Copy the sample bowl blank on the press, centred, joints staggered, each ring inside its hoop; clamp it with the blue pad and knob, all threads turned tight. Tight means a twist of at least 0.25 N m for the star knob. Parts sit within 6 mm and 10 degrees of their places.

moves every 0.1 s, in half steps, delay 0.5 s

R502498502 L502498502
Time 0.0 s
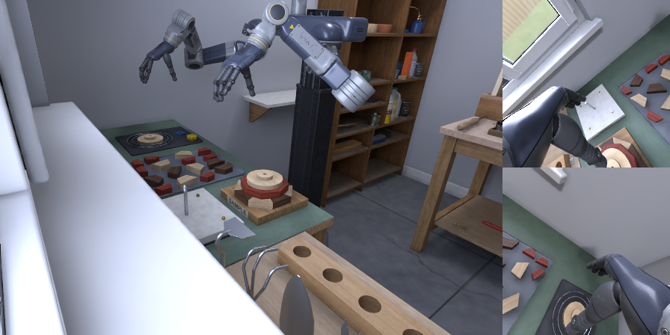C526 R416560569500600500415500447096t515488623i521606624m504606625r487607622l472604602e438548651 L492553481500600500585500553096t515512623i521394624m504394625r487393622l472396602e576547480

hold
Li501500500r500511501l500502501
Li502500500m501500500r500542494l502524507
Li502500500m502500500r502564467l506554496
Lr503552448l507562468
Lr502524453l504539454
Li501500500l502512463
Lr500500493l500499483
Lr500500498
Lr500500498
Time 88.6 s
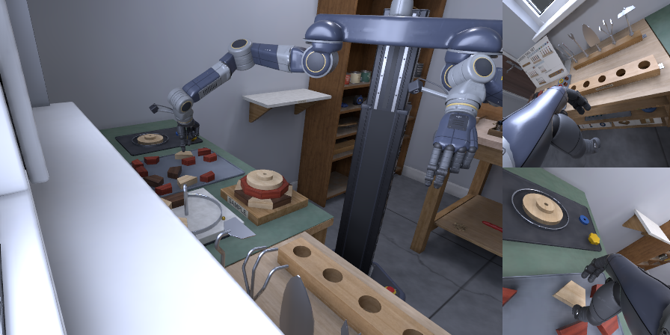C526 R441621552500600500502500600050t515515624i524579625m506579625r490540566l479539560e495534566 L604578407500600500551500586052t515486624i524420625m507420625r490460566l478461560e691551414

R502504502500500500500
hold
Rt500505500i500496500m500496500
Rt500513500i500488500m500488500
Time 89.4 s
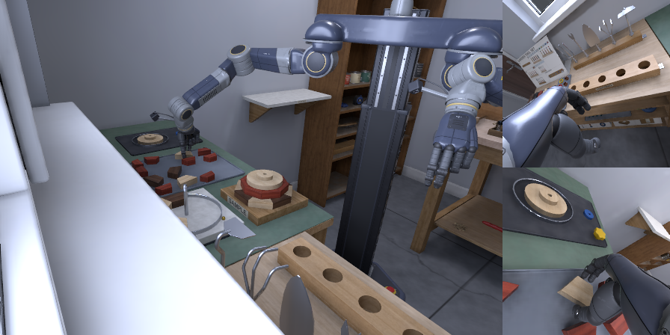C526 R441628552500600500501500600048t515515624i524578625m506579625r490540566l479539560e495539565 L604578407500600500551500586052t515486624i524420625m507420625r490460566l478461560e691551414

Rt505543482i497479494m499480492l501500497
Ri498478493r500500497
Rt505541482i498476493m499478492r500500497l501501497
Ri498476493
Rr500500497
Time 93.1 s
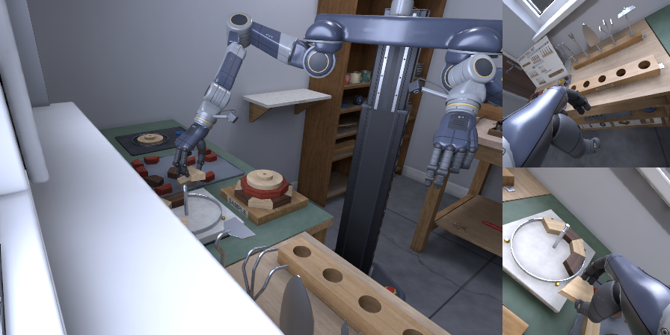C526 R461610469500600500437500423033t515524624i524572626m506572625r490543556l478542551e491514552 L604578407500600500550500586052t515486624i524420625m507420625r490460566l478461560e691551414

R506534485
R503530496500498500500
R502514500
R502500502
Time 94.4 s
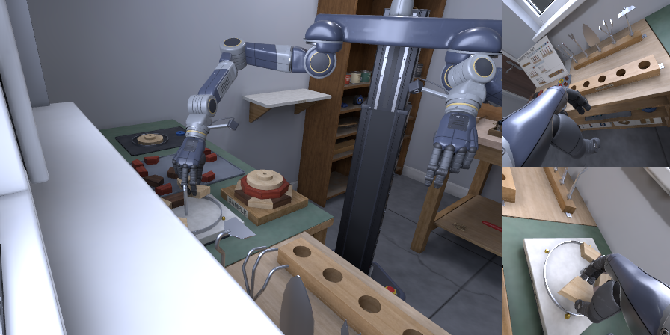C526 R465615454500600500476500403033t515523624i524572626m506572625r490543556l478542551e488533549 L604578407500600500551500586052t515486624i524420625m507420625r490460566l478461560e691551414

R502522500
R502520500
R500514502
R500508502
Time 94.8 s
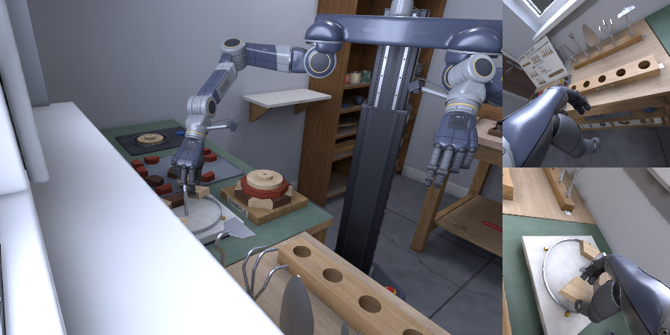C526 R464617455500600500475500403033t515523624i524572626m506572625r490543556l478542551e488533549 L604578407500600500551500586052t515486624i524420625m507420625r490460566l478461560e691551414

R497502506500492502500
R495498507500486502500t503529491i498484496m499485495
R495500505500490500500t501510498i499494499m500495499
Rt500499500i500501500m500501500
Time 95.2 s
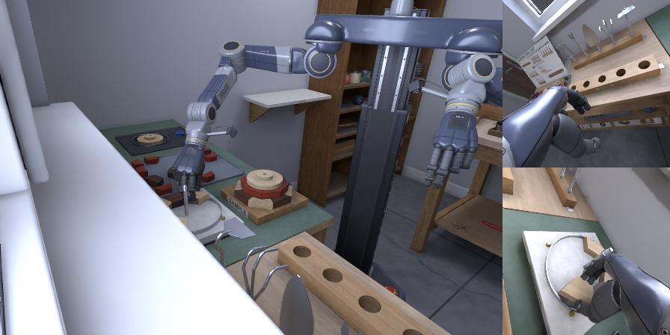C526 R464621455500600500475500403033t515523624i524572626m506572625r490543556l478542551e488536548 L604578407500600500551500586052t515486624i524420625m507420625r490460566l478461560e691551414

Rt500498500i500502500m500502500
Rt500497500i500503500m500503500
Rt500497500i500504500m500504500
Rt500495500i500504500m500505500r500498503l500498504
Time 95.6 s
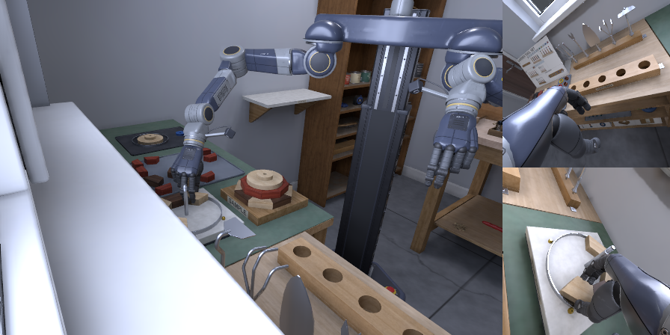C526 R463622456500600500481500402034t514523624i524572626m506572625r490543556l478542551e489540550 L604578407500600500551500586052t515486624i524420625m507420625r490460566l478461560e691551415

Rt500497500i500501500m500502500r500497504l500499503
Rm500499500r500499505l501498506
Rt501500500r500499503
Rl500500503
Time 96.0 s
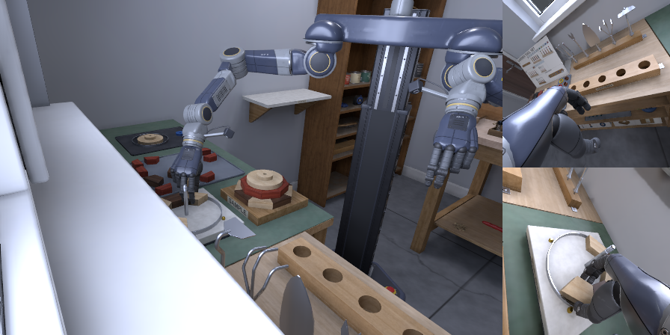C526 R463622456500600500482500402041t514519624i524575626m507576625r490543556l478542551e489540550 L604578407500600500551500586052t515486624i524420625m507420625r490460566l478461560e691551414

Rr500500502l500500502
Rt500501500r500500502l500500502
R502494502
R502476502r500500502
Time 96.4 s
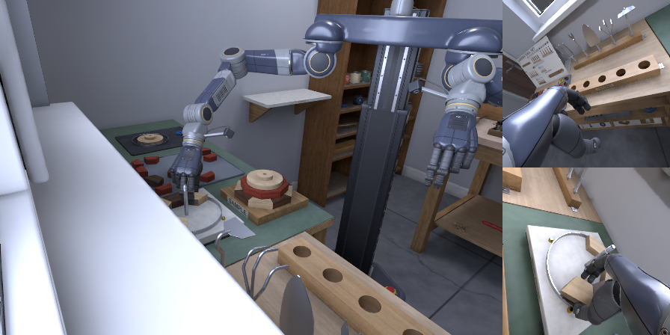C526 R463622456500600500481500402045t514517624i524577626m507577625r490541561l479539556e489540550 L604578407500600500551500586052t515486624i524420625m507420625r490460566l478461560e691551414

R499458508500502500500t500497500i500503500m500503500r500500502l501500501
R492460527500516500500r500500502e503454519
R481476548500534500500m500502500e508440526
R472488567500548500500e511430522
R468494578498556500500
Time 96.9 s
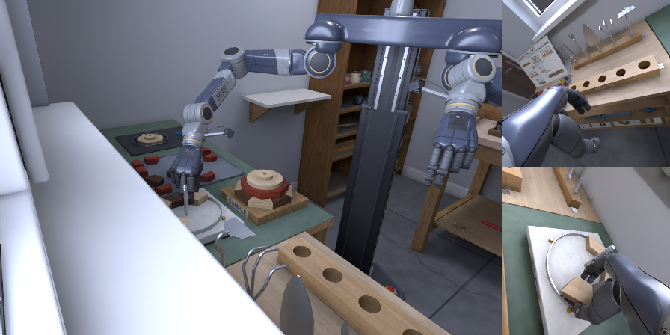C526 R463620456500600500481500402044t515517624i524577626m507577625r490540564l478539559e489539550 L604578407500600500551500586052t515486624i524420625m507420625r490460566l478461560e691551414

R465496584498558500500e518454529
R465498584500560498500e520492541
R465498584500560498500e521510546
R463498583500560500500e522514544
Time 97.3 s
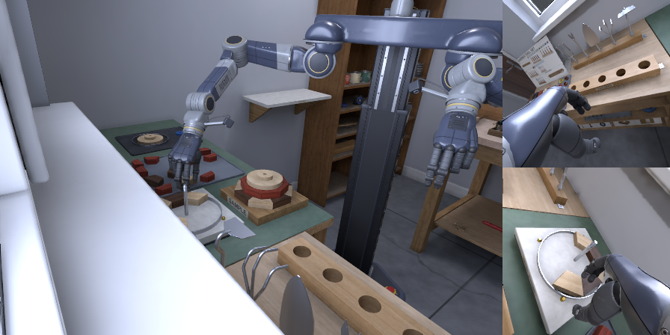C526 R458614465499600500460500408050t515514624i524579626m507579625r490540565l479539560e490527555 L604578407500600500551500586052t515486624i524420625m507420625r490460566l478461560e691552414

R463496585500560500500
R465496584500560500500
R468498580500560500500
R468500576502556500500e508510513
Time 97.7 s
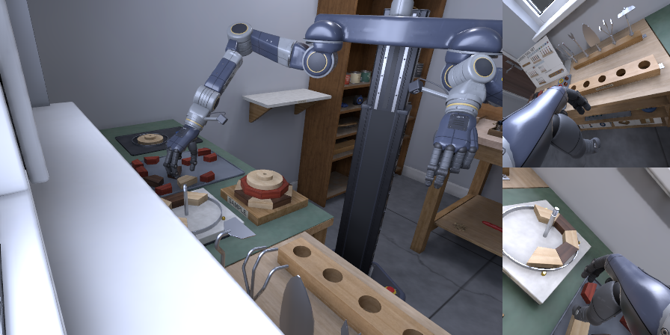C526 R450614484500600500424500435050t515514624i524579626m507579625r490540566l479539560e495522564 L604578407500600500551500586052t515486624i524420625m507420625r490460566l478461560e691552414

R472508563502546500500
R481518548502534500500
R490532527500518500500
R498540512
